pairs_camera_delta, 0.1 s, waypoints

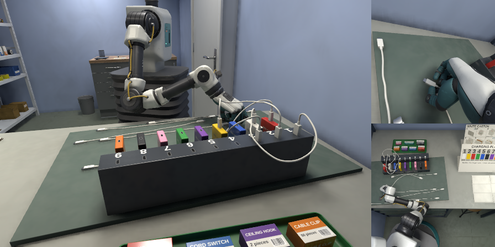R 187 1 852, 12 85 51, 87 15 -47, 8, tips 18 31 106, 18 64 107, 6 44 74, -10 40 66, -22 39 59. Base. Camera 347, -2 -92 -39

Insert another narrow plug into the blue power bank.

position x=-1 y=+2 z=+0 rotation rx=-0.5 ry=-0.2 rz=+0.4 grip=+1 thumb thumb_x=+0 thumb_y=+0 thumb_z=+0 index index_x=+0 index_y=+0 index_z=+0 middle middle_x=+0 middle_y=+0 middle_z=+0 ring ring_x=+0 ring_y=+0 ring_z=+0 little little_x=+0 little_y=+0 little_z=+0 | base forward=+0 left=+0 turn_left=+0.0
